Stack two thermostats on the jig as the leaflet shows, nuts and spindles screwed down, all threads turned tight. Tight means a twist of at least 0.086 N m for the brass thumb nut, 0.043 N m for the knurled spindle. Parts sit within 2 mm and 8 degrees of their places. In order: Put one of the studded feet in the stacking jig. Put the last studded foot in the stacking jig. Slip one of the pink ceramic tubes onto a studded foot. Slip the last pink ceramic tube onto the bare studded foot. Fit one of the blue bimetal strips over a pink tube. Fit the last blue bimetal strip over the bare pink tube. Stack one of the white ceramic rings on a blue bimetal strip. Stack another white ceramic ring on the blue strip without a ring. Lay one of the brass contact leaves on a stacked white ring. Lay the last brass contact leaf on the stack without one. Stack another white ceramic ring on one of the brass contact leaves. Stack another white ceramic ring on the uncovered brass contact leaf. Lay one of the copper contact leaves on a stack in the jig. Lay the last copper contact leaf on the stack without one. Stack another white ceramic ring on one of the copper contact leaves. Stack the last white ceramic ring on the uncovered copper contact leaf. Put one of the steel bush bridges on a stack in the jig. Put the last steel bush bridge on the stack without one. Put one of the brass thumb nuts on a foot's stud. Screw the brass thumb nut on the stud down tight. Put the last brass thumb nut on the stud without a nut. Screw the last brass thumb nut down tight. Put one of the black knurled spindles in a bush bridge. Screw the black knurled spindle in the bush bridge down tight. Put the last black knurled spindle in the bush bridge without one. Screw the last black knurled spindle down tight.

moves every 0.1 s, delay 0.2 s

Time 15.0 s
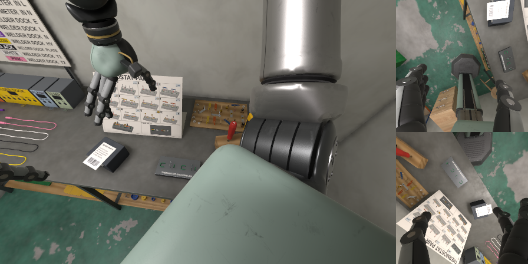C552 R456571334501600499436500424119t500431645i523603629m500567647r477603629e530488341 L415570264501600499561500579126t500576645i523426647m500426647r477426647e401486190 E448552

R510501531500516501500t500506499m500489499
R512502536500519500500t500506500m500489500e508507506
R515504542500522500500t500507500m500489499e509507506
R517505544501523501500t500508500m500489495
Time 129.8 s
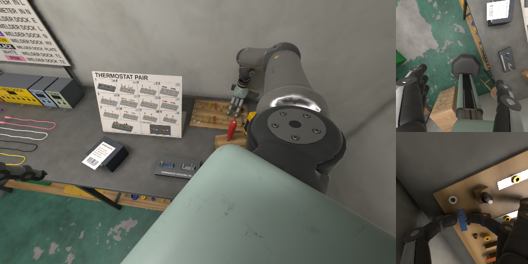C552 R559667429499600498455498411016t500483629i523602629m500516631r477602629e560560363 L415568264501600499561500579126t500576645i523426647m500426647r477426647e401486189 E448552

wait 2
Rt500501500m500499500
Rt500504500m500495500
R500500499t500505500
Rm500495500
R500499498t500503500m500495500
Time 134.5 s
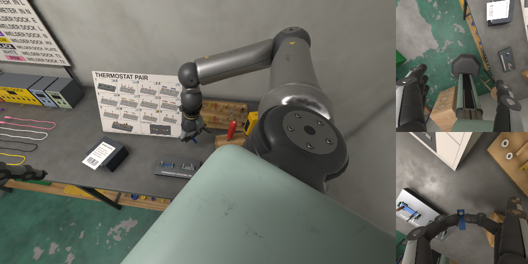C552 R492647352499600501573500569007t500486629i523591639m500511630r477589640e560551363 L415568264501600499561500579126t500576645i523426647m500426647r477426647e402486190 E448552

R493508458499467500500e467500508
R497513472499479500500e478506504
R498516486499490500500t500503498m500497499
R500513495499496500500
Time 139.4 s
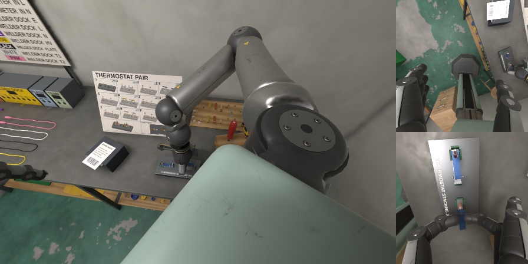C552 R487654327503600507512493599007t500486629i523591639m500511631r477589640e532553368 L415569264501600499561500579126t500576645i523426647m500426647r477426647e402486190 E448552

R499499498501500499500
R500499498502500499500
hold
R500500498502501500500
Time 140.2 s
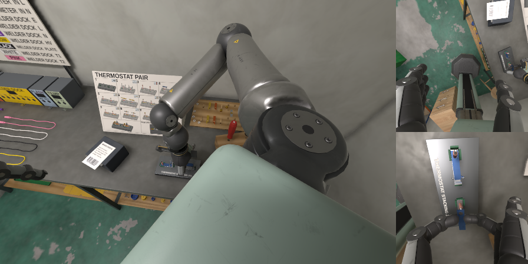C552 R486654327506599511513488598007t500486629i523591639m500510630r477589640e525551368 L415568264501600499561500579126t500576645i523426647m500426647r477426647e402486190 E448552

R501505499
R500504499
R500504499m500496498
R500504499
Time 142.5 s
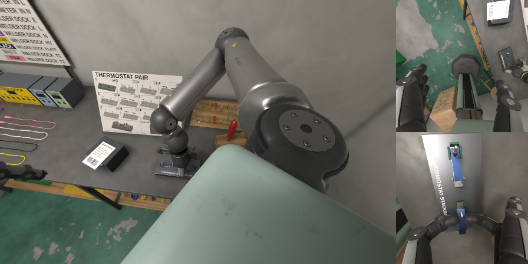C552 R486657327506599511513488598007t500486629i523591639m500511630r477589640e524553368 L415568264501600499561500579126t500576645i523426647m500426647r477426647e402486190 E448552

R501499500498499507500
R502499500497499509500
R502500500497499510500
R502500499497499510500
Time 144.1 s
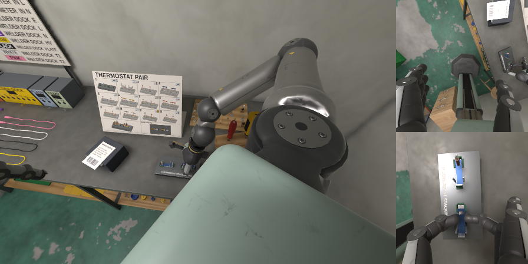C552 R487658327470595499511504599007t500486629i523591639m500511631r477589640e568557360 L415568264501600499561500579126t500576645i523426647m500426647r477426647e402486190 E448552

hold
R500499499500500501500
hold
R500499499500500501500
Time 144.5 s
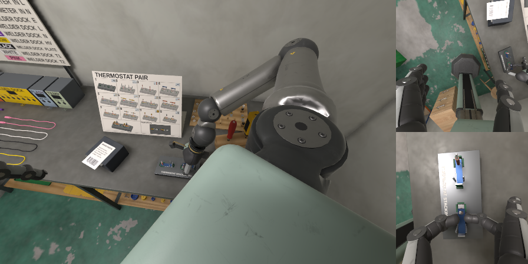C552 R486658327470595499511504599007t500486629i523591639m500511631r477589640e568557360 L415568264501600499561500579126t500576645i523426647m500426647r477426647e402486190 E448552

hold
hold
hold
R500498499
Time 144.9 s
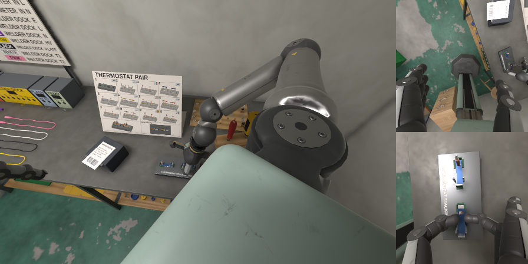C552 R486658327468595499511504599007t500486629i523591639m500511631r477589640e570557359 L415568264501600499561500579126t500576645i523426647m500426647r477426647e402486190 E448552

R500497499500500499500
R500498498500499497500
R499499498501498495500
R498499498502497494500
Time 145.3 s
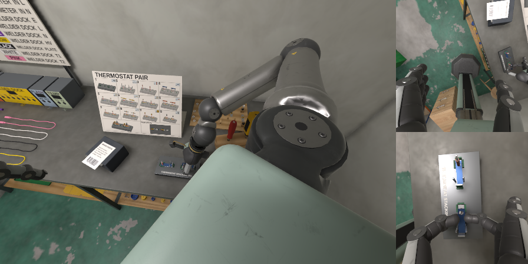C552 R486657327469595499511504599007t500486629i523591639m500511631r477589640e569556359 L415568264501600499561500579126t500576645i523426647m500426647r477426647e402486190 E448552

R498499498502497494500
R499500499
hold
R501501499500500499500
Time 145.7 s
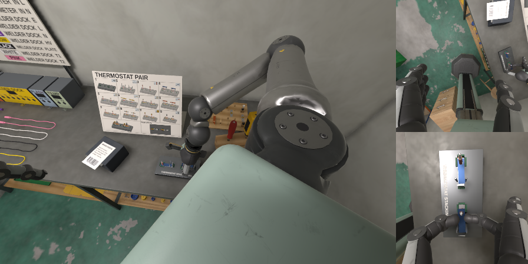C552 R486657327477597500507502600007t500486629i523591639m500511631r477589640e561556363 L415568264501600499561500579126t500576645i523426647m500426647r477426647e402486190 E448552

R501502499
R500503499
R500499499
hold
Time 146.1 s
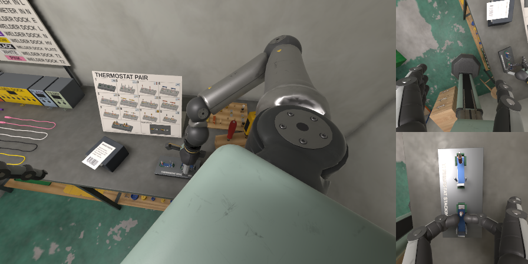C552 R486658327478598500507501600006t500487629i523591639m500510630r477589640e559556364 L415568264501600499561500579126t500576645i523426647m500426647r477426647e402486190 E448552

hold
hold
hold
hold
hold
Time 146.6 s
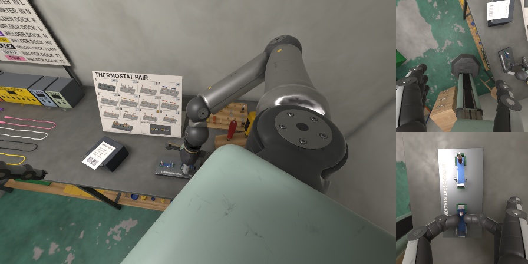C552 R486658327478598500507502600006t500487628i523591639m500510630r477589640e559556363 L415568264501600499561500579126t500576645i523426647m500426647r477426647e402486190 E448552

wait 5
R500497498
R500497498500500499500
R500498498500500496500
R499499499500501493500
R499499499500501491500
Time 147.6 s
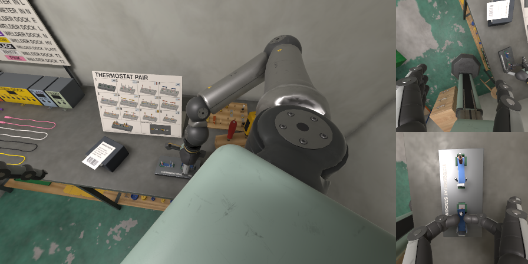C552 R486657327479598500507502600006t500487628i523591639m500510630r477589640e558556364 L415568264501600499561500579126t500576645i523426647m500426647r477426647e402486190 E448552

R499499498500500491500
R499499498500500491500
R500499498501501492500
R500499499501501495500
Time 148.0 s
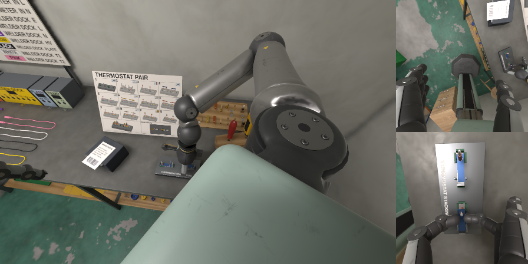C552 R486657327490600500508501600006t500487628i523591639m500511630r477589640e547555367 L415568264501600499561500579126t500576645i523426647m500426647r477426647e402486190 E448552

R500500499
R501501499
R501502498
R500503499
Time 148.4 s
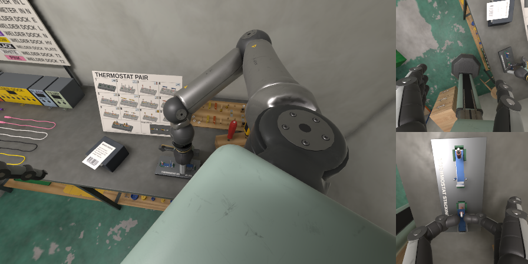C552 R486658327498600501509500600006t500487628i523591639m500511631r477589640e539554368 L415568264501600499561500579126t500576645i523426647m500426647r477426647e402486190 E448552

R500499499
hold
hold
hold
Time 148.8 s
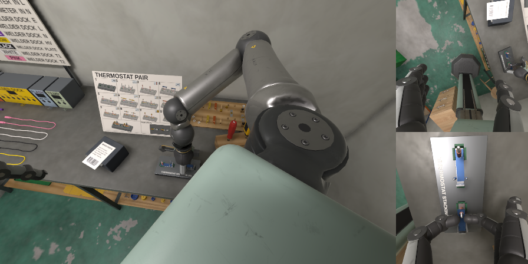C552 R486658327498600501509500600006t500487628i523591639m500511630r477589640e539555368 L415568264501600499561500579126t500576645i523426647m500426647r477426647e402486190 E448552

hold
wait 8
R500498499
hold
R501499499500501500500
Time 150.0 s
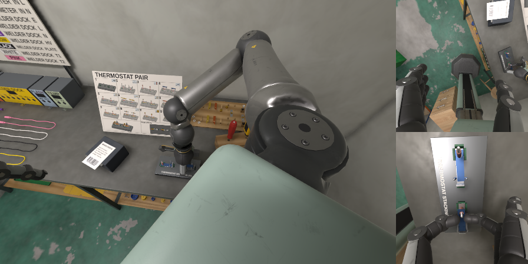C552 R486658327498600501509500600006t500487628i523591639m500511630r477589640e539555368 L415568264501600499561500579126t500576645i523426647m500426647r477426647e402486190 E448552

hold
R501500499
R501501499
hold
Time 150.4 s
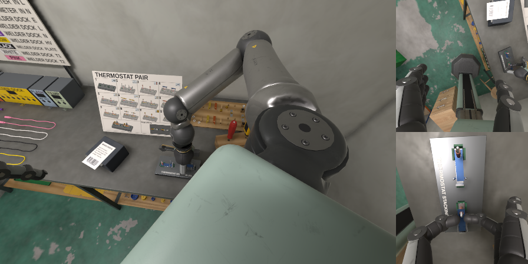C552 R486658327498600500510500600006t500487628i523591639m500511630r477589640e539555368 L415568264501600499561500579126t500576645i523426647m500426647r477426647e402486190 E448552

R500502499
R500504499501501500500
R500505499
R500505499
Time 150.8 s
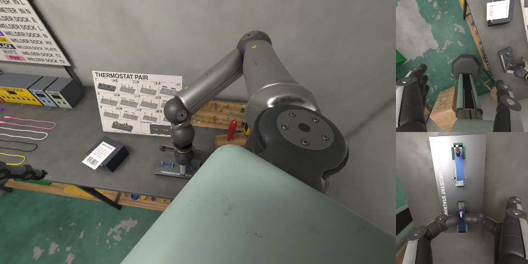C552 R487659327498600500510500600006t500487628i523591639m500511630r477589640e539555368 L415568264501600499561500579126t500576645i523426647m500426647r477426647e402486190 E448552

R500505499
R501505499
R501504499
R500502499
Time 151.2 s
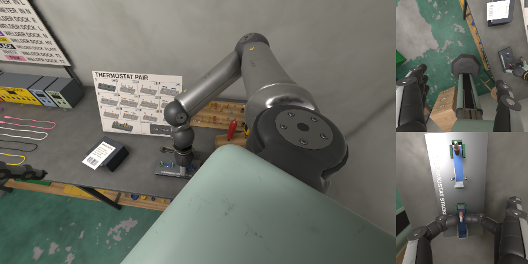C552 R486661327498600501511499599006t500487628i523591639m500511630r477589640e538557368 L415568264501600499561500579126t500576645i523426647m500426647r477426647e402486190 E448552

R500501498
R500501498
R500501499
R500499499
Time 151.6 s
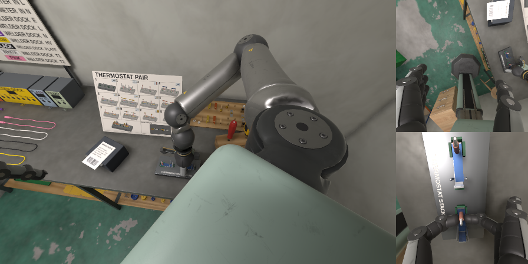C552 R486663327498600501511499599006t500487628i523591639m500511630r477589640e538557367 L415568264501600499561500579126t500576645i523426647m500426647r477426647e402486190 E448552

hold
hold
hold
hold
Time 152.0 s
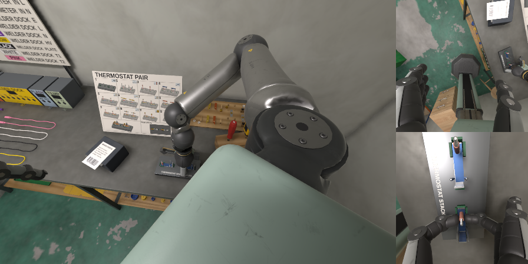C552 R486663327498600501511499599006t500487628i523591639m500511630r477589640e538557368 L415568264501600499561500579126t500576645i523426647m500426647r477426647e402486190 E448552

hold
Rt500501499i500502499m500498499r500503498
Rt500501500i500501500m500499500r500501500
Rt500499500m500501500
hold
Rt500498500m500502500r500499501
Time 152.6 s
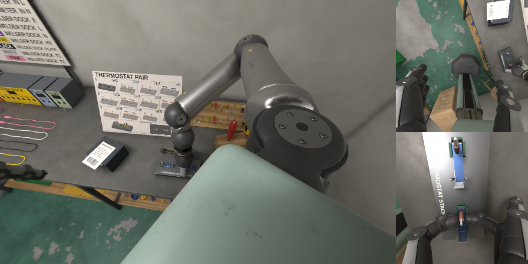C552 R486663327498600501511499599006t500487628i523592638m500511630r477590639e538557367 L415568264501600499561500579126t500576645i523426647m500426647r477426647e402486190 E448552

Rt500498500m500502500r500498501
Rt500496500m500504500
Rt500495500i500506496m500505500r500506496
Rr500511492
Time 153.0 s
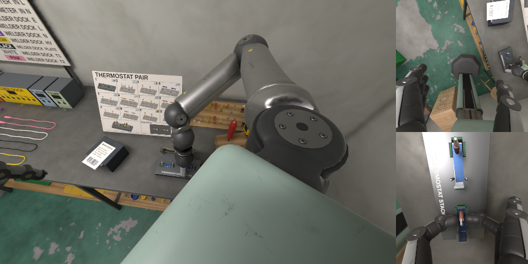C552 R486663327498600501511499599009t500486628i523590639m500512630r477589640e538557368 L415568264501600499561500579126t500576645i523426647m500426647r477426647e402486190 E448552

Ri500505496r500511492
Ri500507495r500505496
Ri500507494r500504496
Rr500504496
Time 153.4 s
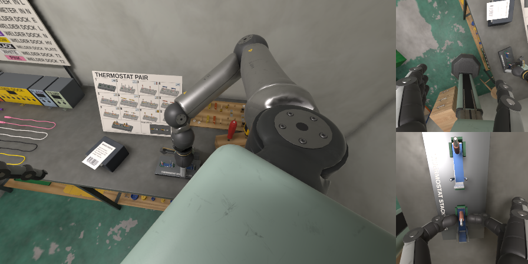C552 R486663327498600501511499599018t500482628i523595636m500517630r477596635e538557367 L415568264501600499561500579126t500576645i523426647m500426647r477426647e402486190 E448552

Ri500503497
R501499499i500503497r500503498
hold
Ri500504496r500504496
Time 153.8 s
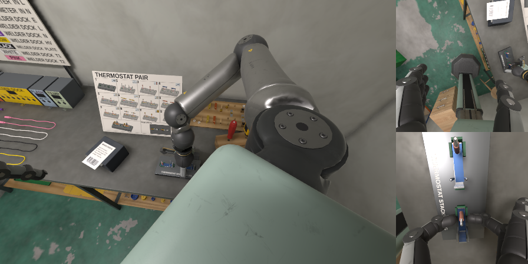C552 R486663327498600501511499599018t500481628i523600632m500517630r477598633e538557367 L415568264501600499561500579126t500576645i523426647m500426647r477426647e402486190 E448552

hold
Ri500503498
R500498499
R500495499t500502500i500501499m500497499r500498502
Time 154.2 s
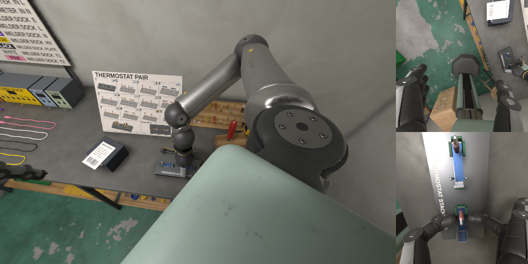C552 R487663327498600501511499599019t500481628i523600631m500517630r477602630e538557367 L415568264501600499561500579126t500576645i523426647m500426647r477426647e402486190 E448552

R500490499t500500501i500501499m500500501r500501500
R500480499t500502500i500499501m500497499r500499501
R501471501500503500500t500501500i500501499m500500501r500501499
R502468507500514499500
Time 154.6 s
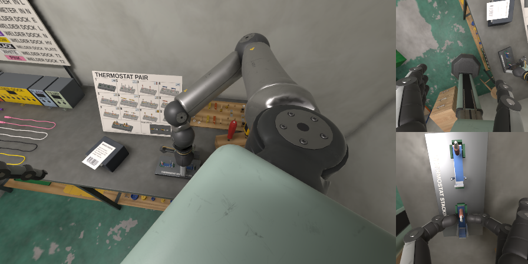C552 R487660327498600501511499599017t500481629i523602630m500516630r477603629e539556367 L415568264501600499561500579126t500576645i523426647m500426647r477426647e402486190 E448552

R504471514500527499500
R505484520500537500500r500503497
R506494526500545500500e518496497 Le500500501
R506499527500546499500r500503497e513497497
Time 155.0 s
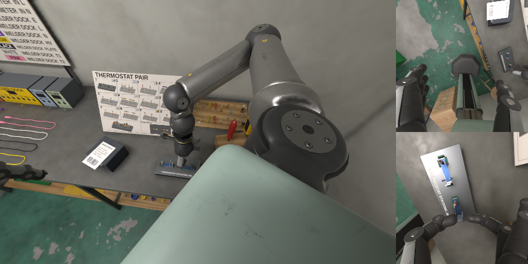C552 R488647332499600502538499592016t500482629i523603629m500516631r477601631e544551367 L415568264501600499561500579126t500576645i523426647m500426647r477426647e402486190 E448552

R506499527500547499500e513499497
R506499527500548499500
R507499526500547500500
R507499527500548500500
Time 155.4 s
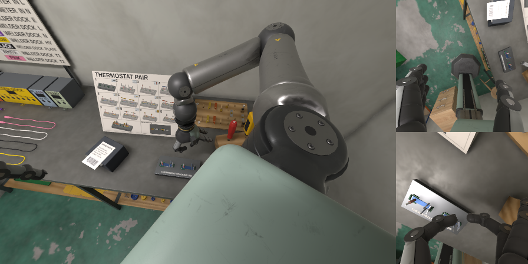C552 R490647344501600501589498545016t500482629i523603629m500516631r477600631e552550365 L415568264501600499561500579126t500576645i523426647m500426647r477426647e402485190 E448552

R507499527500547499500
R506499527500547499500
R505499526500547500500e507498497
R506499526500547500500
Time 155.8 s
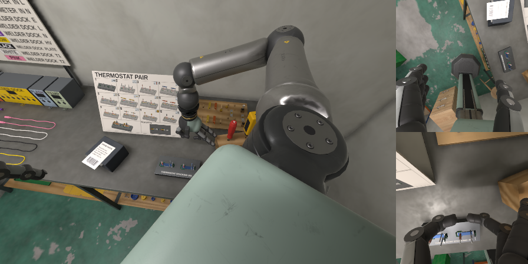C552 R493647356503600499597497475016t500482629i523603629m500516631r477600631e558551364 L415568264501600499561500579126t500576645i523426647m500426647r477426647e402485190 E448552

R507498528500545500500
R509499534500538500500
R510500541500528500500
R511503549500515500500
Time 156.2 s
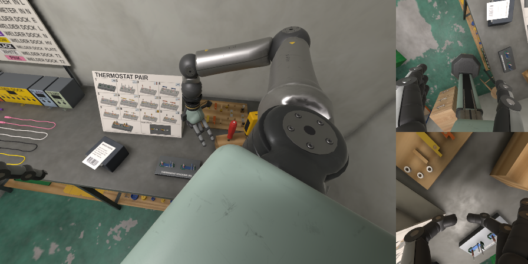C552 R495647369502600497559496419016t500482629i523603629m500516631r477600631e561551363 L415568264501600499561500579126t500576645i523426647m500426647r477426647e402485189 E448552

R511508550
R509519540
R506527524e486503505
R503527510
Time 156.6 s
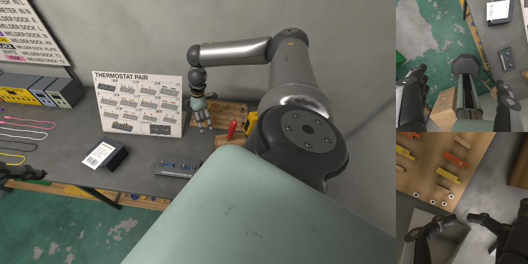C552 R500650389501600496542496409016t500482629i523603629m500516631r477600631e561552363 L415568264501600499561500579126t500576645i523426647m500426647r477426647e402485189 E448552

R500519502
R500510499
R501503499
hold
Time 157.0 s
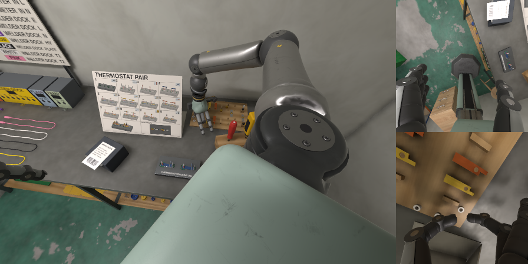C552 R501661394502600496542496410016t500482629i523603629m500516631r477600631e556554364 L415568264501600499561500579126t500576645i523426647m500426647r477426647e402485189 E448552

R500499498
hold
hold
hold
hold
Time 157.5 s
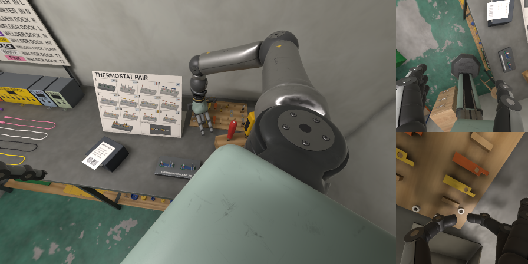C552 R501661394501600496542496410016t500482629i523603629m500516631r477600631e556554364 L415568264501600499561500579126t500576645i523426647m500426647r477426647e402485189 E448552

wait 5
R501500499
R502502500
R502502500
R501501499501500500500
R501502498
R501504498
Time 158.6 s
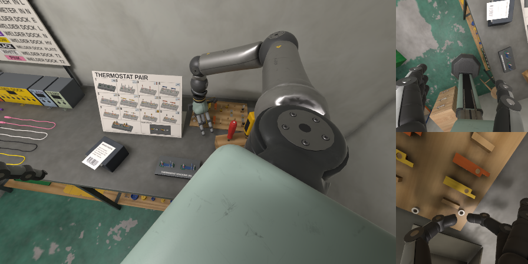C552 R501662395501600496542496410016t500482629i523603629m500516631r477600631e556554364 L415568264501600499561500579126t500576645i523426647m500426647r477426647e402485189 E448552

R501505499
R500505499
R500503499
R500501499
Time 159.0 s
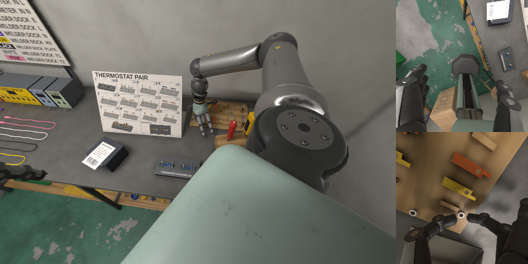C552 R502664394502600497542497410016t500482629i523603629m500516631r477600631e556555364 L415568264501600499561500579126t500576645i523426647m500426647r477426647e402485189 E448552

hold
hold
hold
Rt500503500m500496499r500502498
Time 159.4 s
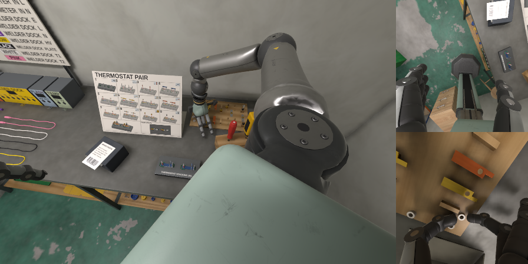C552 R502666395501600497542497410016t500482629i523603629m500516631r477600631e555555364 L415568264501600499561500579126t500576645i523426647m500426647r477426647e402485189 E448552

Rt500505500m500494499
hold
Rt500504500m500495500
Rt500501500m500498500r500503497
Rt500500499i500498501m500497498r500502498
Rt500501498i500494505m500496497r500499500
